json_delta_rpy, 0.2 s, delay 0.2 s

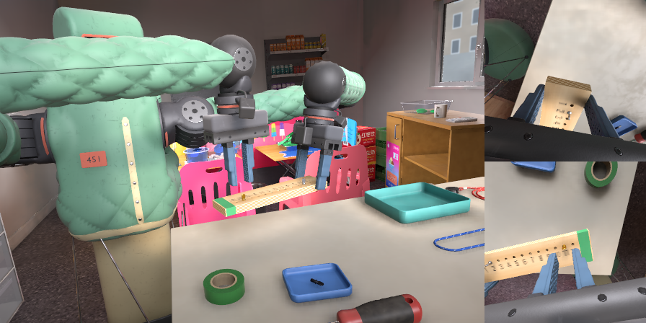R 515 257 134, 0 0 -100, 17 -99 0, 22. L 476 423 90, 4 -22 -97, 98 17 0, 60. Camera 1071 93 301, -93 28 -23, 31 95 -8

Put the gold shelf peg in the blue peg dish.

{"right": {"position": {"x": 0.4, "y": -0.2, "z": -12.2}}, "left": {"rotation": {"roll": -0.1, "pitch": 0.1, "yaw": 0.0}, "grip": 0.45}}
